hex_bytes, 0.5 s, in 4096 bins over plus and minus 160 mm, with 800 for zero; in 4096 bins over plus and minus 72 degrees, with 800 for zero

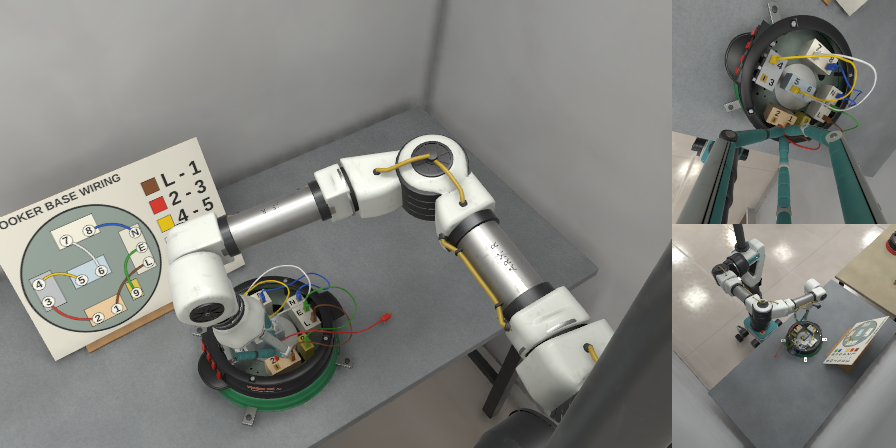R -95 990 541, 27 94 21, 81 -34 48, 3, tips 0 -7 199, 7 3 200, -8 5 200. Base. Camera 1127, 1 77 64, 100 -1 0

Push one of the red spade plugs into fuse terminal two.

7F57FC806800800800FFF800800800800800800800800800800800800
